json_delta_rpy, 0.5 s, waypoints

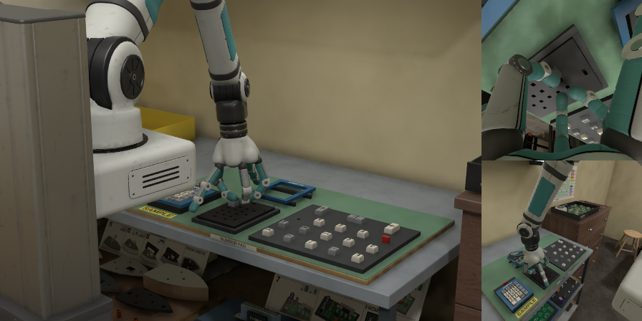R 539 160 38, 2 -11 -99, 11 -99 11, 19, tips 0 -17 133, 113 -37 129, 10 15 133, -10 15 133, -113 -37 129. Base. Camera -658 -990 640, 69 66 -29, 69 -72 0

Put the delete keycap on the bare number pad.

{"arm": {"position": {"x": -7.1, "y": -68.1, "z": 24.3}, "rotation": {"roll": 2.6, "pitch": 0.4, "yaw": 0.0}, "grip": 0.13, "thumb": {"thumb_x": 0.0, "thumb_y": -1.6, "thumb_z": 0.7}, "index": {"index_x": -0.1, "index_y": 0.1, "index_z": 0.1}, "middle": {"middle_x": 0.0, "middle_y": 0.6, "middle_z": 0.0}, "ring": {"ring_x": 0.0, "ring_y": 0.1, "ring_z": 0.0}, "little": {"little_x": 0.3, "little_y": -0.2, "little_z": 0.4}}, "base": {"forward": 0.0, "left": 0.2, "turn_left": 0.0}}
